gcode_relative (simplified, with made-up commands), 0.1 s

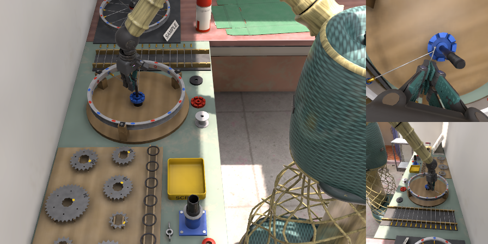R 804 -231 73, 7 -4 -100, 49 87 0, 1. Base. Camera 375 948 1130, 12 -69 -72, -98 -18 0

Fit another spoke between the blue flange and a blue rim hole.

G91 G1 X2.4 Y-0.4 Z-0.1 A-0.2 B-0.3 C-0.4 S0.0
